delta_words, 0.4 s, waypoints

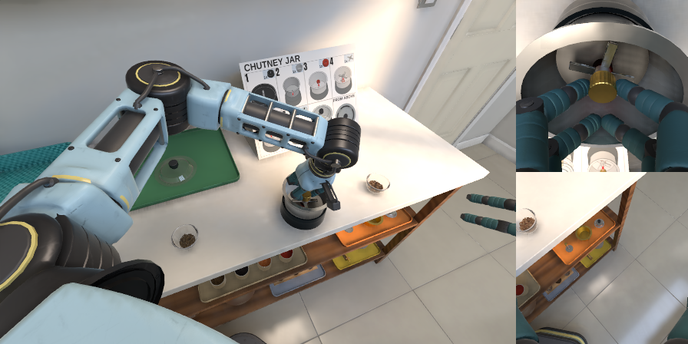R 468 356 197, 25 76 60, 93 0 -38, 112, tips 19 -88 118, 19 89 117, -19 89 117, -19 -89 117. L 120 468 362, -9 95 30, -96 0 -29, 19, tips 19 18 131, 19 -17 131, -19 -8 128, -19 7 127. Base. Head 32 48. Camera 546, 0 74 67, 100 0 0

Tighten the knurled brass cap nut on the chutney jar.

R left 95 down 27 away 21 tipaway 12 ccw 16 tipright 3t500507504i500492504m500492505r500508505 L left 4 up 11 near 1 ccw 14 open 10t500505500i500495500m500495500r500505500 B500500500 E499500
